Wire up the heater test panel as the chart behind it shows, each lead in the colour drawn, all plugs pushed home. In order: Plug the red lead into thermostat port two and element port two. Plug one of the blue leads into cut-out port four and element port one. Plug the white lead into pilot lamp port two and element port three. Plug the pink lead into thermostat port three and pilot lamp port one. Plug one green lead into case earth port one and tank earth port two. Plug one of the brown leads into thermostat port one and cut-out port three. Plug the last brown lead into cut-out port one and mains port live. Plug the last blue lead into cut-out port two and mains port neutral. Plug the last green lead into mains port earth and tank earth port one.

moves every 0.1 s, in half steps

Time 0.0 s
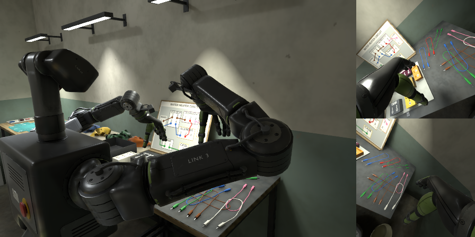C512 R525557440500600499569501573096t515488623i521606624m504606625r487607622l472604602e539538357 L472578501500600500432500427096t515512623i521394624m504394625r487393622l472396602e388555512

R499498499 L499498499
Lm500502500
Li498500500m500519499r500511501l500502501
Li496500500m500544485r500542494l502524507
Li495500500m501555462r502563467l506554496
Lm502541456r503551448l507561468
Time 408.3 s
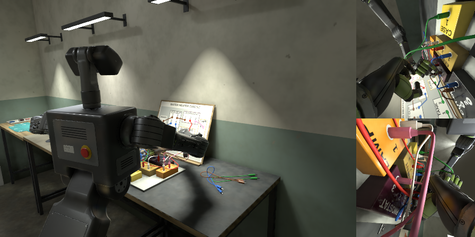C512 R457622575442561554426489434001t516533607i519553610m507545563r490543556l478542551e517583495 L443600571570544556433511574011t518472607i517434608m506457574r490460566l478461559e323565545

R500506494
hold
hold
hold
R504504496t503516490i504480485m500500501r500500501
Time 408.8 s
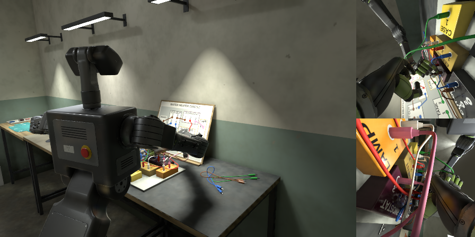C512 R457623575442561554426489434001t516533607i519553610m507545563r490543556l478542551e517583495 L443600571570544556433511574011t518472607i517434608m506457574r490460566l478461559e323565545

Rt505525482i507474475
R504508496t505527479i507472472
R504512496m500500499r500500499
R504516496i508471472
R503520494t506526480
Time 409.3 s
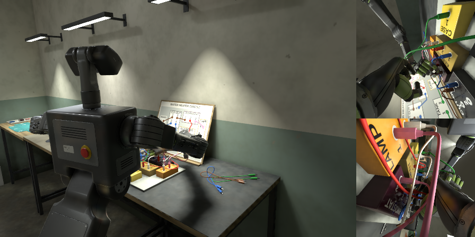C512 R458624575442560554426489433000t515535606i518555611m507545563r490543556l478542551e517584495 L443599570570544556433511574011t518472607i517434608m506457574r490460566l478461559e323565545

R503522494
R503526494
R501522496
R503518494
hold
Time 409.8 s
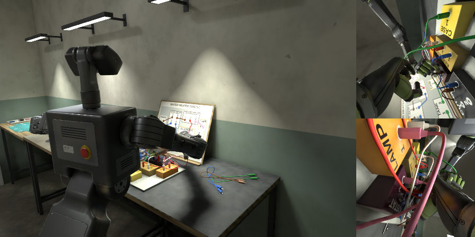C512 R458625575442560554426488433000t515536606i518556610m507545563r490543556l478542551e516584495 L443599570570544556433511574011t518472607i517434608m506457574r490460566l478461559e323565545

hold
R500518494
hold
hold
hold
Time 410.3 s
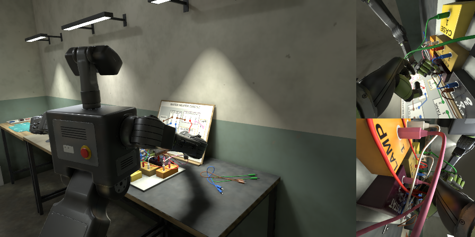C512 R458625575442560554426488434000t515536606i518556610m507545563r490543556l478542551e516584495 L443599570570544556433511574011t518472607i517434608m506457574r490460566l478461559e323565545

hold
hold
hold
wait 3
R500510494 L501478499
R501502496t507525482i508471474 L501456499
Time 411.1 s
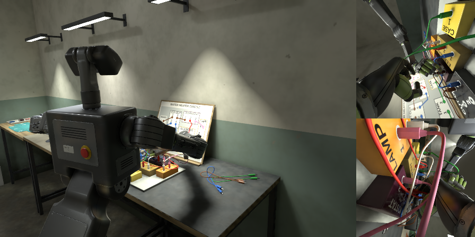C512 R458625575442561554426488434000t515536606i518556610m507545563r490543556l478542551e516584495 L443597571570544556433511574011t518472607i517434608m506457574r490460566l478461559e323564545

Rt505518487i506477480m500499502r500499502l501499501 L501432496
R501502496t504506496i502494492m500499506r500499504l501499502 L501420496
Rt502494500i499509497m500499510r500498508l501498507 L501430496
R500502494t502492501i499511498 L501454496
Rt501491501i498511499 L503476497
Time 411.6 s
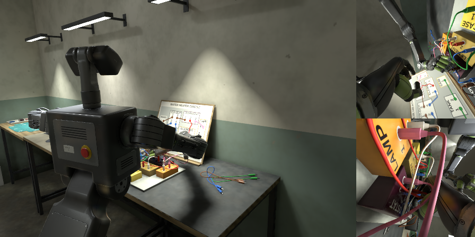C512 R458625575442561554426488434009t517530607i518564607m507544573r490540564l479540558e516584495 L443581571570544556433511574011t518472607i517434608m506457574r490460566l478461559e322557545

R501494496t501493500i499505500m500500502r500500502l500500502
R508482489i500501500r500500502e517488497
R517468483499500499500t500499500l500499501 L500498497e501494501
R524448476499502496500t500507499i501496499m500500499r500500499l500500499
R528432471497504494500t501513496i502491496m500500497r500500497l500500497
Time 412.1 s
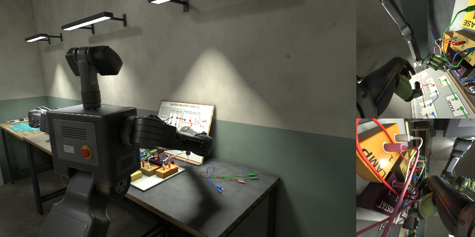C512 R462617572444563554425490435011t518529606i518565607m507544573r490540565l479539558e522581492 L443580571570544556433511574011t518472607i517434608m506457574r490460566l478461559e322556545

R531416469493504490500t500502499i500498499m499500500r499500500l500500501
R532408467490504487500t499497501i499503502m499500502r500500502l500500502e544440481
R543414459486506486500m500500502r500500502l500500502 L500498497
R556432449481506485500m500500501
R569454439479502485500
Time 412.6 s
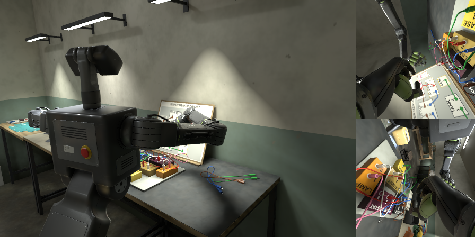C512 R475597561456576548421492440011t517529606i517566608m506543574r490540566l478539559e535566484 L443580570570544556433512574011t518472607i517434608m506457574r490460566l478461559e322556545

R574476433476498487500e532464464
R577490430473496488500e527472467
R579496429472492489500e520480474
R577498433467488490500e511478486
R574500436465486490500
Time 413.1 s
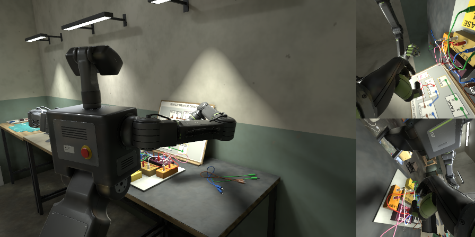C512 R498595541463590522423484438011t517528606i517566608m506543574r490540566l478539559e542559476 L443580570570544556433511574011t518472607i517434608m506457574r490460566l478461559e322556545

R570500437465484490500
R567500440467484490500
R560500447472486489500
R552500453476488490500e501476499
R549500453477488492500e503444500 Le501502501
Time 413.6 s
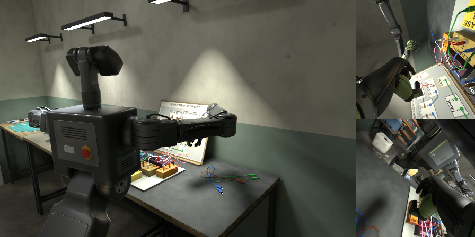C512 R515596526471596493430474434011t517528606i517566608m506543574r490540566l478539559e543555475 L443580570570544556433511574011t518472607i517434608m506457574r490460566l478461559e322556545

R559500446479490490500e501424493
R569500436481494487500e503422483
R577500430489504486500e511442463
R580500427498512484500e523472436
R574500430507520484500e529488419
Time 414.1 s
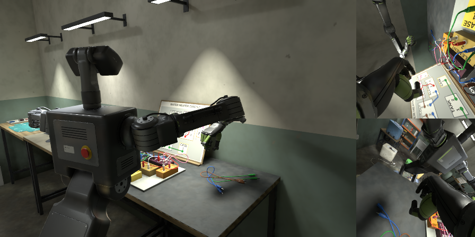C512 R536596508483597484424477439011t517528606i517566608m506543574r490540566l478539559e547539465 L443580570570544556433511574011t518472607i517434608m506457574r490460566l478461559e322556545

R569500436513524484500e525492409
R562500443517526483500e519496406
R557498447518528481500e515502408
R555496450517528483500e508502412
R553498449517528483500
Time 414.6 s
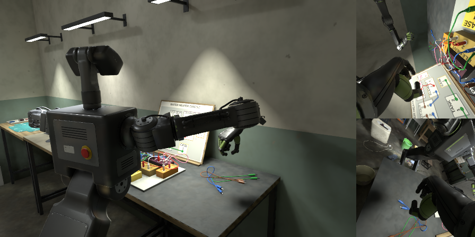C512 R554596494497600503409499459011t517528606i517566608m506543574r490540566l478539559e552538440 L443580570570544556433511574011t518472607i517434608m506457574r490460566l478461559e322556545

R560500444514526480500
R566498439510526479500
R569498439503522483500
R566500441496516487500
R550500454491510492500
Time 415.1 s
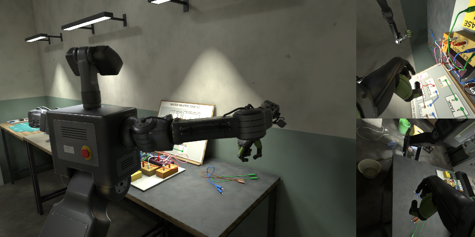C512 R574596479513599506404515478011t517528606i517566608m506543574r490540566l478539559e551542422 L444580570570544556433511574011t518472607i517434608m506457574r490460566l478461559e322556545

R534498469491506494500
R515496484e500492503
R503496494
hold
hold
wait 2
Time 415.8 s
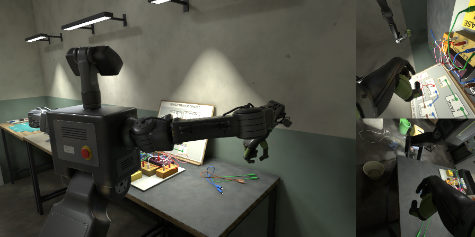C512 R577596476515599503403516479011t517528606i517566608m506543574r490540566l478539559e551542422 L444580570570544556433511574011t518472607i517434608m506457574r490460566l478461559e322556546

R496498499
R494498500 L494498500
hold
hold
hold
B499499503
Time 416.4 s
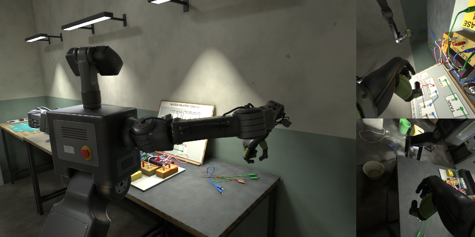C512 R577596476515599503403516479011t517528606i517566608m506543574r490540566l478539559e551542422 L443580570570544556433511574011t518472607i517434608m506457574r490460566l478461559e322556545

B497495514
L499498499 B495490530
B493484546
B490480557
B489478564
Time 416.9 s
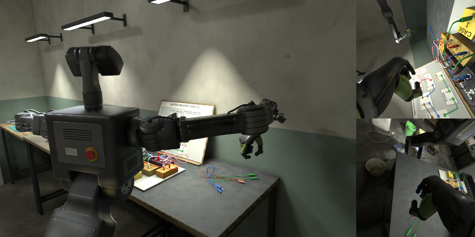C512 R576596488515599505406516469011t517528606i517566608m506543574r490540566l478539559e558542433 L434580568563544563426512566011t518472607i517434608m506457574r490460566l478461559e315556526

B489477567
B489477565
B490480559
B492484548
B494488535
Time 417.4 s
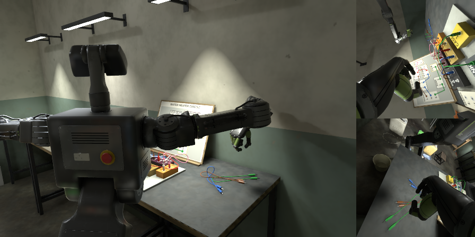C512 R573596515513599508417516446011t517528606i517566608m506543574r490540566l478539559e567542456 L414580556545544578411511545011t518472607i517434608m506457574r490460566l478461559e309557490

B497493519
hold
hold
hold
hold
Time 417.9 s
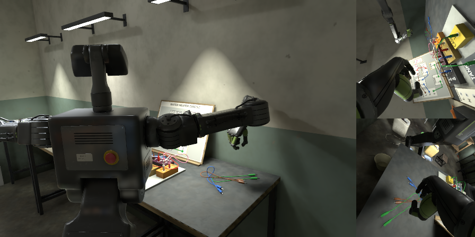C512 R571596519513599509419516443011t517528606i517566608m506543574r490540566l478539559e568542460 L411581555542544579410511542011t518472607i517434608m506457574r490460566l478461559e309557485

R500498497
hold
hold
hold
R497518497500492500500
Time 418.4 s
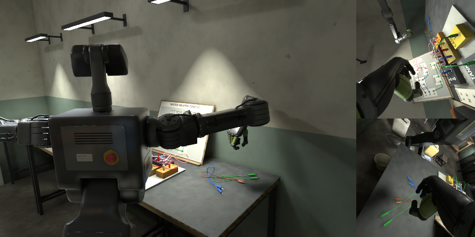C512 R571596519513599509419516443011t517528606i517566608m506543574r490540566l478539559e568542460 L412580555542544579410511542011t518472607i517434608m506457574r490460566l478461559e309556485

R497544497500484500500 L499498499501500499500
R499574499500474500500
R499594499501466499500
R500598497503464500500
R499592496501466501500
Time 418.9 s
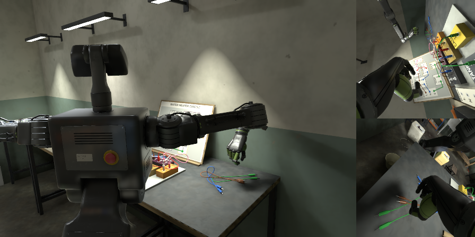C512 R571617519510599512436516424011t517528606i517566608m506543574r490540566l478539559e568546464 L412580555543544579410512542011t518472607i517434608m506457574r490460566l478461559e309557485

R499570496500474500500
R499544499501482499500
R499520499
R497504497500498500500
hold
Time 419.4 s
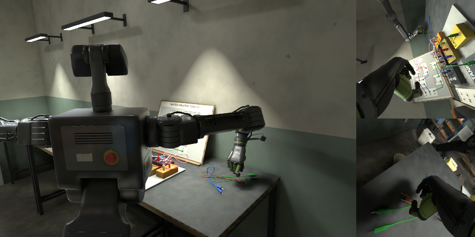C512 R571629519508599513448515416011t517528606i517566608m506543574r490540566l478539559e567549468 L412580555543544579410512542011t518472607i517434608m506457574r490460566l478461559e309557485

hold
hold
R500514497
R499532496501498499500e500520503 Le499500499
R499542496
R499542496
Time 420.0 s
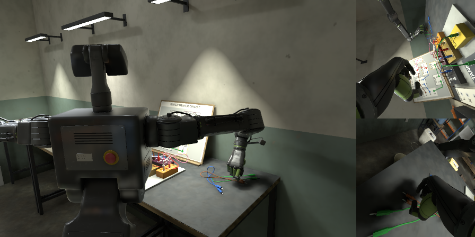C512 R571636518508599513449516415011t517528606i517566608m506543574r490540566l478539559e566552469 L412580555543544579410512542011t518472607i517434608m506457574r490460566l478461559e309557485

R499534499
R499524499
hold
R499510496t500498503
hold
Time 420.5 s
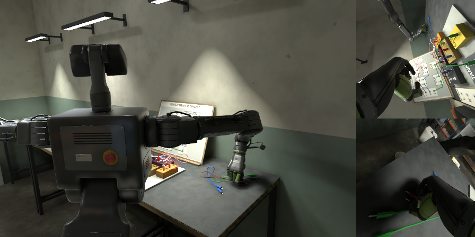C512 R571640519509599514449517416010t517530603i517566608m506543574r490540566l478539559e566554470 L411580555543544579410512542011t518472607i517434608m506457574r490460566l478461559e309557485

Rt500497504
hold
R499506496t500496505
R497500494496500501500
R496498493493500504500t500496505
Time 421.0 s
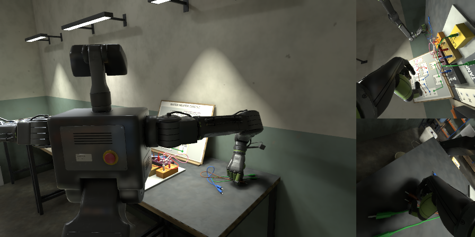C512 R570640518509599514449517416011t518528605i517566608m506543574r490540566l478539559e566554470 L411580555543544579410512542011t518472607i517434608m506457574r490460566l478461559e309557485

R494502492490500507500
R493506490489500509500t499498503
R494508489487498507500
R496510490489498506500t499505501i500495500
Rt500505500
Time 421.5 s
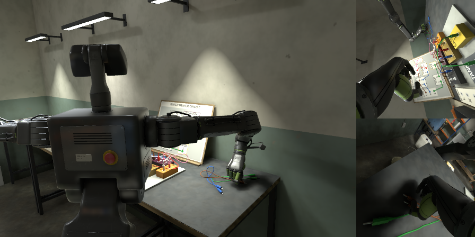C512 R569639516503600505448506415011t518529606i517565608m506543574r490540566l478539559e565555472 L411580555543544579410512542011t518472607i517434608m506457574r490460566l478461559e309557485

Rt500499500i501495500
R499510496499500501500i501495500
Ri501495500
Ri500495500
R499504499i500495500
